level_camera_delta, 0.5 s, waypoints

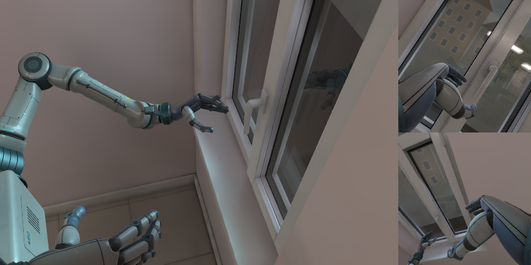R -121 488 218, 16 53 83, 99 -10 -13, 93, tips 15 -10 122, 21 103 119, 4 105 123, -13 105 119, -28 101 98. L 46 796 649, 82 11 -57, -56 35 -75, 58, tips 15 -11 122, 21 -84 123, 4 -84 123, -12 -85 120, -28 -86 105. Camera 1972, 0 80 60, 100 0 0

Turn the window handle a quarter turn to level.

R500500499500500500500 L537493463469447532501t500500500i500500500m500500501r500500500l500500500
